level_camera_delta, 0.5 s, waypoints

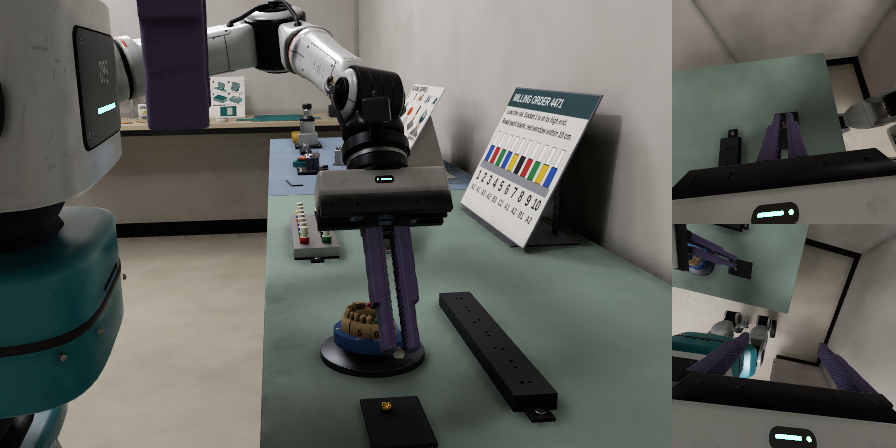R -78 14 351, 0 100 0, 17 0 -98, 128. L 54 248 575, 8 82 -56, -99 0 -14, 10. Base. Camera 336, 0 23 97, 100 2 0

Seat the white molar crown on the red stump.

R500500500 L491496571500564500491
